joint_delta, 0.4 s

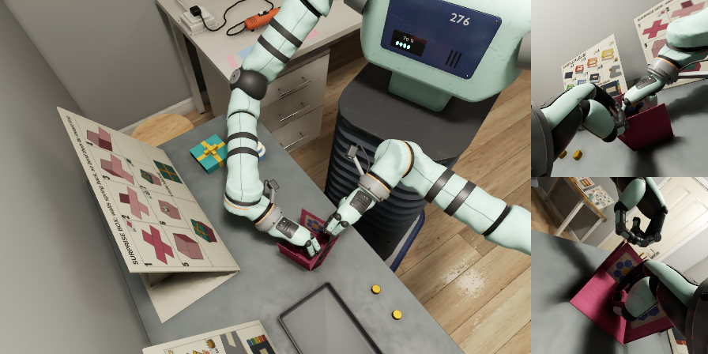R joints 44 27 -46 74 119 -64 -56, 463 -4 10, -2 38 -93, -5 92 38, 0, tips 15 31 89, 15 48 91, 6 37 58. L joints 50 33 -80 121 18 -105 147, 419 7 77, 41 -34 -85, -91 -20 -36, 0, tips 15 -35 89, 16 -44 90, 6 -37 58. Torso joints 267. Base. Camera 710 125 731, -40 -38 -83, -62 78 -6

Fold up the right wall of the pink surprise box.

R472495559517583483453502t500497501i500503500m500500502 L499496491485489510504500t500499500i501504499m500500499 B500500500
